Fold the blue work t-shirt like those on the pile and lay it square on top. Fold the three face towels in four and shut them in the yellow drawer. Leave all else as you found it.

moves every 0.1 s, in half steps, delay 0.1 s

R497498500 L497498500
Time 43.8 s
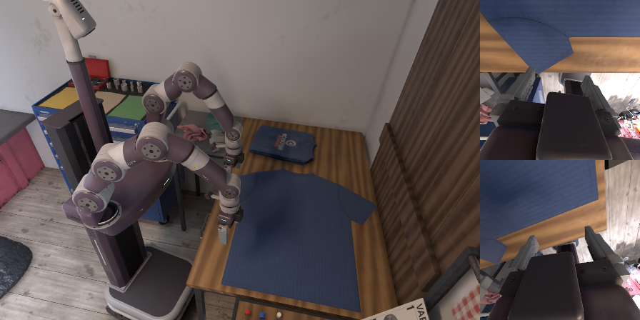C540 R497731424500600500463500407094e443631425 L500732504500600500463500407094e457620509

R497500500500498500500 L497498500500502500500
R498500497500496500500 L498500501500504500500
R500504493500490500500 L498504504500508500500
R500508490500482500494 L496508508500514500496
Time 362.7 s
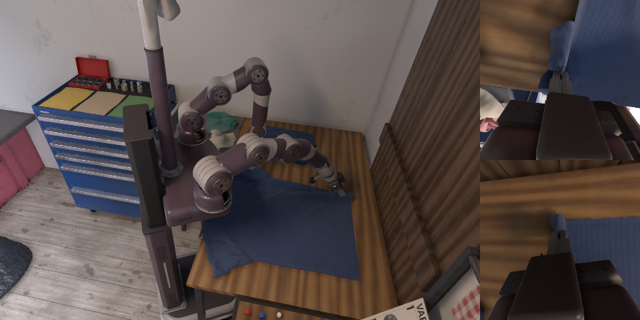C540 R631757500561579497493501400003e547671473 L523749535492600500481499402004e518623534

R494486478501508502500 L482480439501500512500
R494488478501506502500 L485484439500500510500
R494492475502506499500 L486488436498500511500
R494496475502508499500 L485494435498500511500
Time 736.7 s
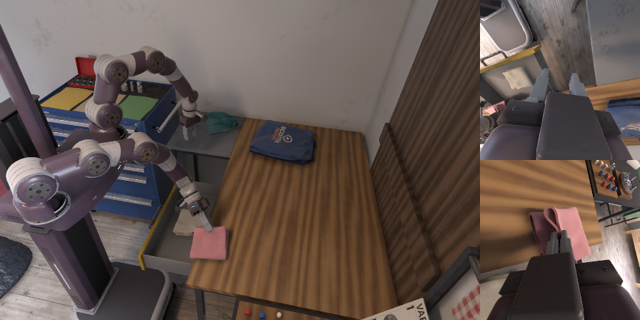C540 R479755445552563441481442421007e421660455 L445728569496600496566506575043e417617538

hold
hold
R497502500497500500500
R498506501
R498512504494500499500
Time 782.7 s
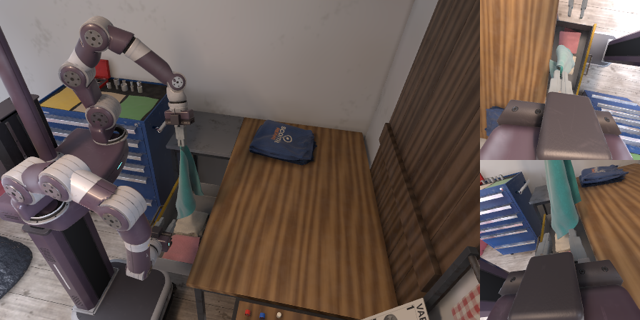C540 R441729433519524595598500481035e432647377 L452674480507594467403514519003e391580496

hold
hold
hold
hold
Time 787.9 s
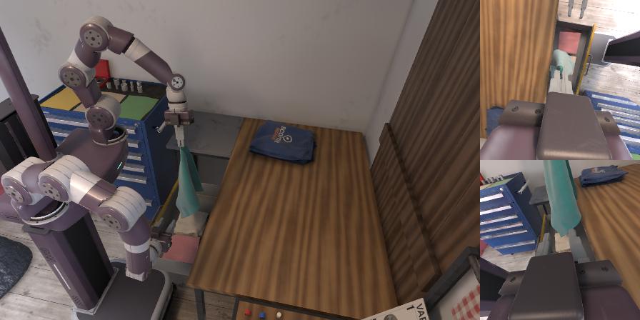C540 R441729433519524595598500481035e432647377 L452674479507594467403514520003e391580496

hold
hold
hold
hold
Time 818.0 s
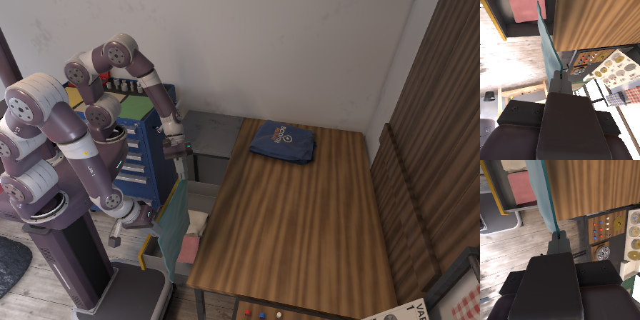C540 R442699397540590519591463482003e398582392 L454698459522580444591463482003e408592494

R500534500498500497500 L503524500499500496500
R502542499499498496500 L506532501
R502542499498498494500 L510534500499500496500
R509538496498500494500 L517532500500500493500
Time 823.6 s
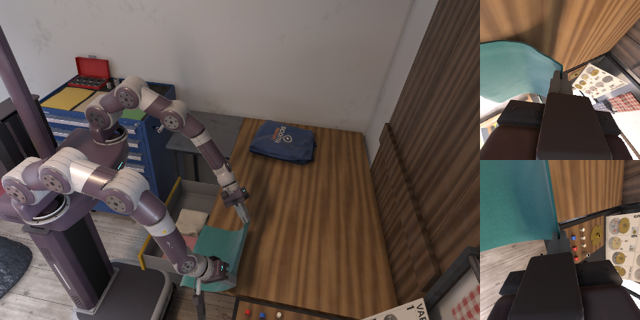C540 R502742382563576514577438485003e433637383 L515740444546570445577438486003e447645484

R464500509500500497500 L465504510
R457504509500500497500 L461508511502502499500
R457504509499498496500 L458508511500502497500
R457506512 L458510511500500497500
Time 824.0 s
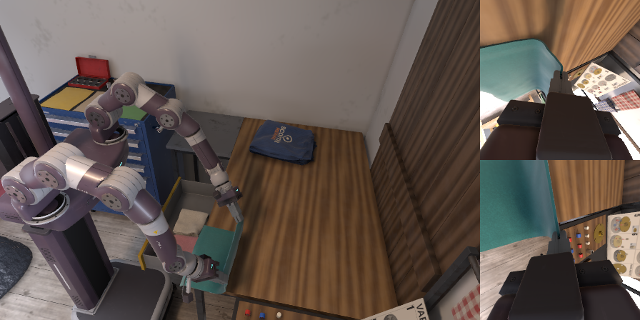C540 R494743383565575514576437485003e431636383 L508741446546569445576437485003e443644485

R458510511500500497500 L458512511500498497500
R455514510499500496500 L457514512500498497500
R457514509 L457516512501500494500
R458514511498500497500 L458518511
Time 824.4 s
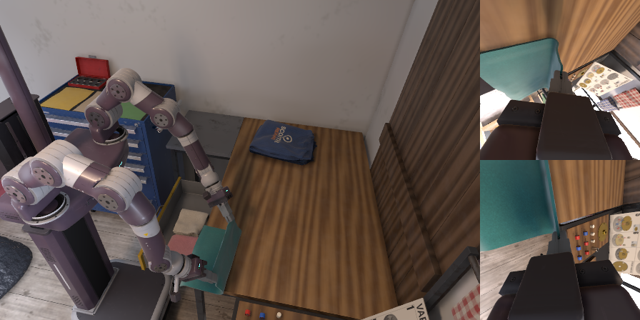C540 R484746386567573514575435486003e429636383 L499744449549568446575435485003e438644486

R461516511499500496500 L461518511500498497500
R460518509 L461520511500498497500
R460520509499500496500 L463522510499498496500
R463522510 L463524510502498496500
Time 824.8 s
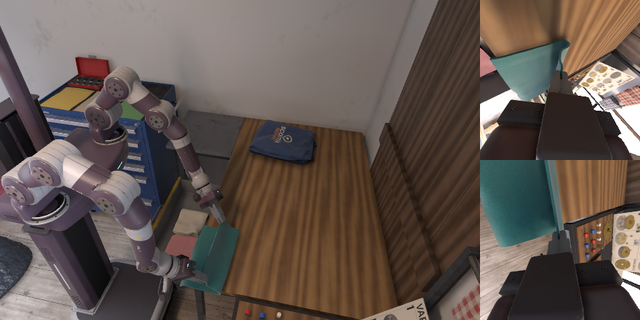C540 R476750388568572513573433486003e428639383 L490749451551567446573433486003e433646486

R464524509499500496500 L465524510502500496500
R464526509 L467528509499500496500
R469528508499500496500e499518498 L469530508499498496500e503526500
R470530507 L471530508501498494500
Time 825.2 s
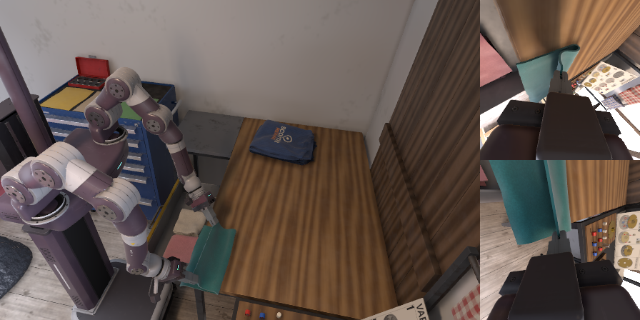C540 R468756390570570513571431486003e427646383 L483755452553566447571431486003e430651487

R476528505499500496500 L476528508
R481522504 L482520506500498497500
R487514502498502497500 L488512504
R491506501 L492508503
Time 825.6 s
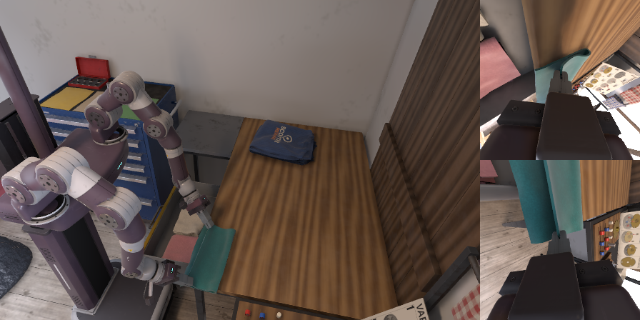C540 R464762391572568513570430487003e426653382 L478761454555565448570430486003e430656487

R496502501 L497504502
R497500500 L498500501
hold
hold
R496498501 L496498501
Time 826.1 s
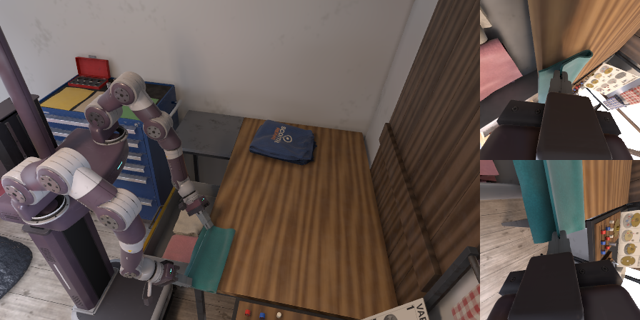C540 R463763391572568512569429487003e426655383 L478762454555565448570430486003e429658487

R493498500 L492498503
R488498501 L488498504
R485498503 L485498503e504498499
R485498503 L487500502e509498499
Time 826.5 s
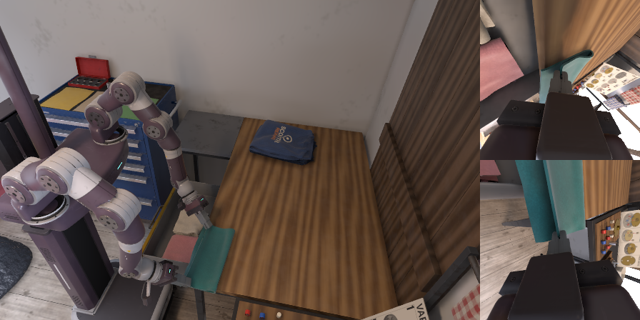C540 R462763391572568512569429487003e425655383 L476762454555565448570430486003e429657487

R490500503 L491500504e506500498
Le503500500
L498498501
R497498500
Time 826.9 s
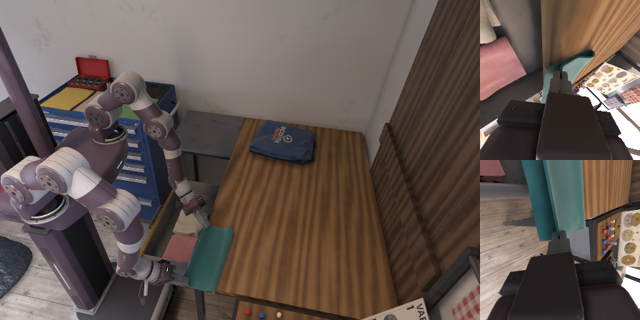C540 R460763392572568512569429487003e425655383 L475762454555565448570430486003e430657487

hold
R497498500500500500510 L498498501502500499510
R500496500500500500504 L500496500502500499504
R503494500 L502494499
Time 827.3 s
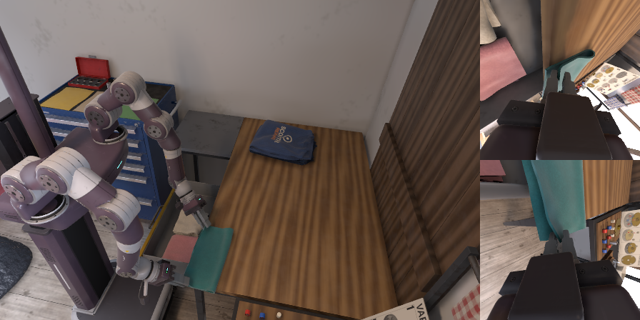C540 R460763392572568512569429487013e425655382 L475762454556565448569429486013e430657487

R504492499500500500510 L504492499
R504492499500500500515 L504492499499500498507
R503494500 L503494500
R500496500 L501496502
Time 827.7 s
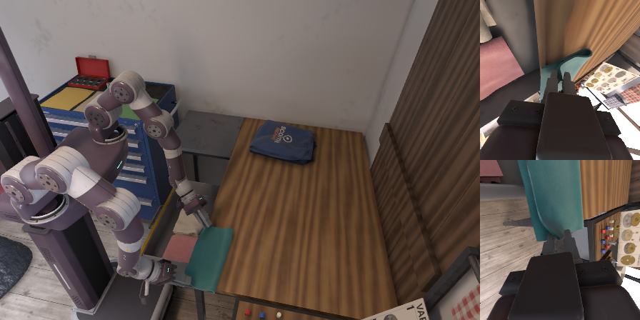C540 R461762391572568512569429486019e425654383 L476761454556565448569429486013e430656487

R500496500
hold
R496498501 L496498501
R493498500 L495498504
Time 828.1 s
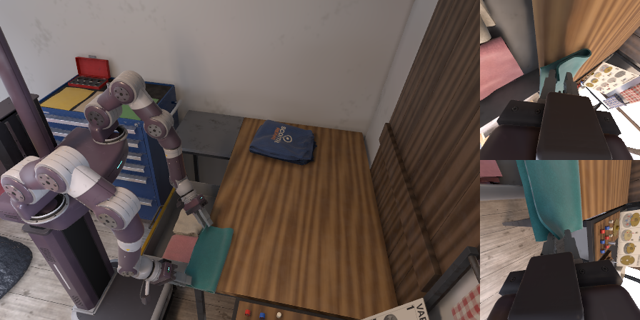C540 R461761391572568512569429486019e425653383 L476761454556564448569429486020e430656487

R489498498 L492498506
R486498498 L490498510
R483498497 L488498511
R480498497 L485498513
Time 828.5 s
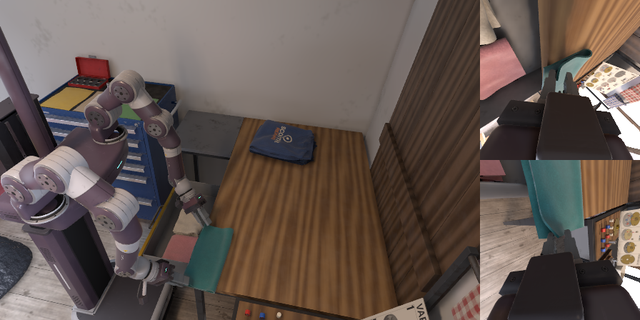C540 R459761391572568512569429487019e425653382 L474761456556564448569429486020e430656488

R478500496 L482498516
R476500498 L480498517e505496511
R476498498 L483498515e510498510
R479498498 L487500512
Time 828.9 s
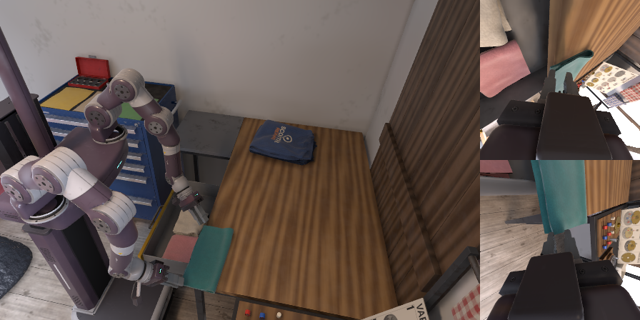C540 R454761390572568512569429487019e423654379 L471761459556564448569429486020e430655490

R484500499 L490500510
R492500499 L492498506
R494498499 L495498504
hold
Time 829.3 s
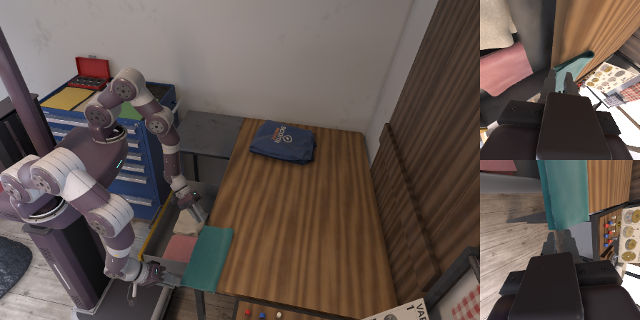C540 R452761390572568512569429487019e422654378 L469761461556564448569429486020e430655492

hold
hold
R497498500502500499500 L497496502501500502500
R496496498506502498500 L495492506
R493492498513506498500 L492488513502498503500
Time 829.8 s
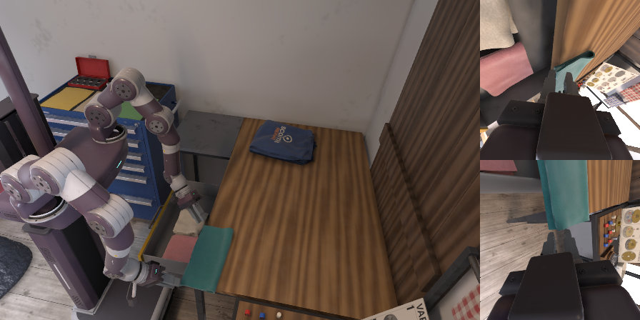C540 R452761390572568512569429486019e422654377 L469761461556565448569429486020e430654492

R492490496518510497503 L491484519504496505500
R489488491524512495500 L489478525504496505500
R486488491528514494500 L485474531506496505500
R486486491530516493500 L484474532508496507500
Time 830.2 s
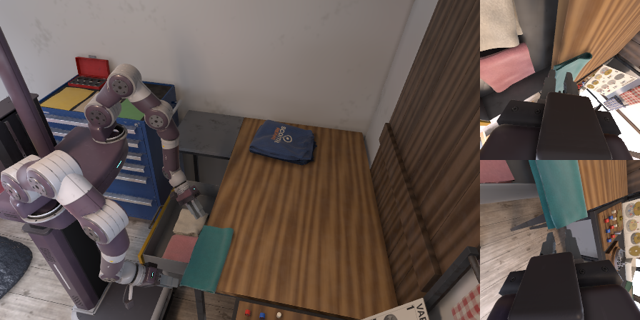C540 R450759388575564516566430472022e419655372 L467757465555568451572432486020e430649494

R486486491531516495500 L485474533508496507500
R486488491532514496500 L485474533508496507500
R487488489532512496503 L486474535506496508500
R487486489532512496500 L485474533506496508500
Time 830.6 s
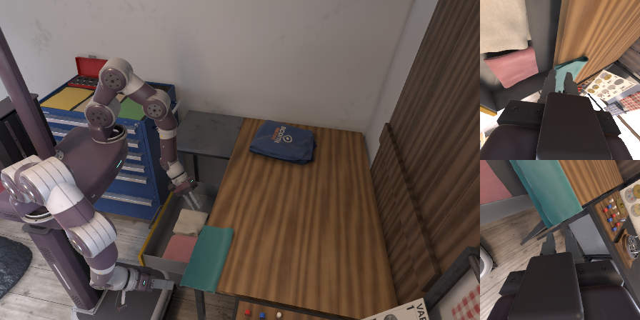C540 R447757386579557522559438448022e414657364 L464751473553573457576436485020e428640498

R487488489533512498500 L486472535508494507500
R487490489533512498500 L486474535508494507500
R489490491533510498500 L486476535508496507500
R490490490532510499500 L484476536508496507500
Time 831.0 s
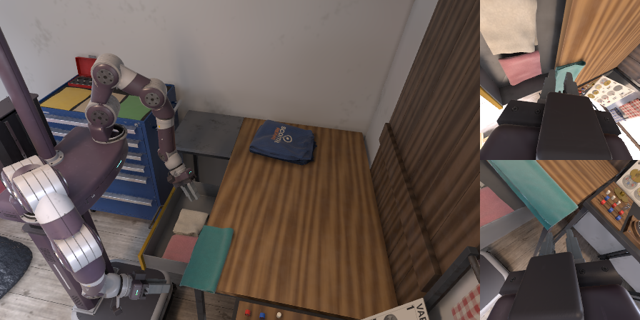C540 R445755383582550527552453429025e408659356 L460746480550578462580442485020e425632502

R490490490533510501503 L484474536508494507500
R490490490534508502500 L486474535508494507500
R492492489534508502500 L487476537509496509500
R492496489534508502500 L485476538507496510500
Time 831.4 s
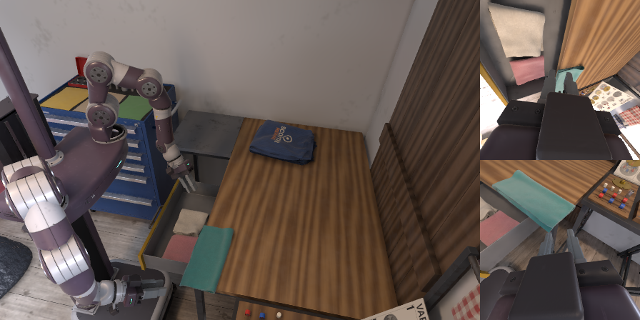C540 R443753381584543533547474416028e403661350 L457740488547582469583447485020e422624505

R493496490532506504503 L485478538506496508500
R494496492534504505500 L487478537508494507500
R496498491534504505500 L488478538509494509500
R496498488532504506500 L485478538509494509500
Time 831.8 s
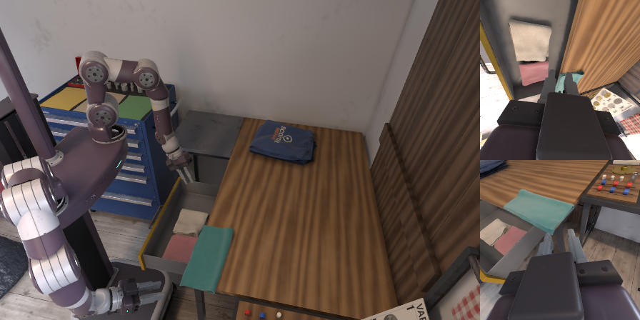C540 R441752379584536540543498410031e399664345 L454735496543587475587453486020e419617508

R497498490533504508500 L487478539509496509500
R499502491533504508500 L487480539509496509500
R499502491533504511504 L487482539509494509500
R500504490533502511500 L488482538508494507500
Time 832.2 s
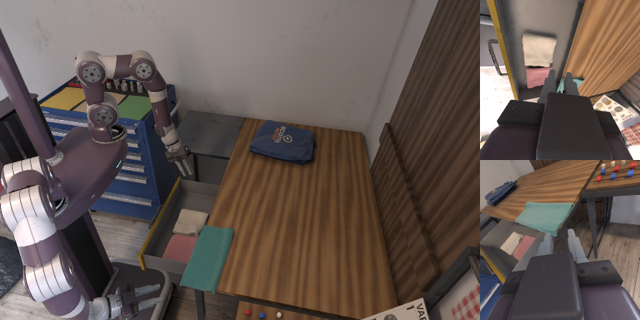C540 R441752376584530545539524411031e396667342 L451731504538591482590459486020e417610511

R503506490533502511500 L488482538508494507500
R503508490532500514500 L488484538509496509500
R503508490531500515500 L489484540509494509500
R505510489531500515500 L488486538509494509500
